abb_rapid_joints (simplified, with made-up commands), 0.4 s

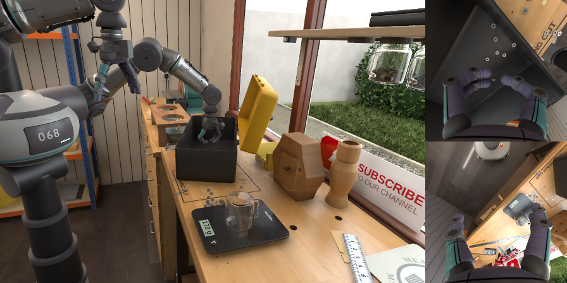R joints 143 -11 56 41 155 106 135, 325 23 357, 0 0 -100, 0 100 0, 83, tips 0 -50 96, 8 49 97, -8 49 97. L joints 135 18 -30 83 12 -51 20, 339 391 125, 0 0 -100, -49 -87 0, 11, tips 0 11 84, 8 -11 85, -8 -11 85. Torso joints 390. Camera 722 -346 462, -42 83 -37, 89 46 3
T_ROB_R: MoveAbsJ [142.7,-11.4,55.5,41.3,154.8,105.9,135.1], v10, fine, tool0;
T_ROB_R: g_MoveTo 83.2;
T_ROB_R: Set_thumb [0.0,-49.8,96.1];
T_ROB_R: Set_index [7.6,49.0,96.9];
T_ROB_R: Set_middle [-7.6,49.0,96.9];
T_ROB_L: MoveAbsJ [135.3,18.1,-30.1,82.6,12.0,-51.4,19.8], v10, fine, tool0;
T_ROB_L: g_MoveTo 10.8;
T_ROB_L: Set_thumb [0.0,11.4,84.1];
T_ROB_L: Set_index [7.6,-10.6,84.9];
T_ROB_L: Set_middle [-7.6,-10.7,84.8];
Set_torso [390.1];

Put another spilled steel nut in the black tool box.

T_ROB_R: MoveAbsJ [142.7,-11.5,55.5,41.3,154.8,105.9,135.1], v10, fine, tool0;
T_ROB_L: MoveAbsJ [134.9,12.3,-19.5,79.0,6.6,-55.1,7.8], v200, fine, tool0;
T_ROB_L: g_MoveTo 12.8;
T_ROB_L: Set_thumb [0.0,12.3,84.1];
T_ROB_L: Set_index [7.6,-11.6,84.9];
T_ROB_L: Set_middle [-7.6,-12.0,84.8];
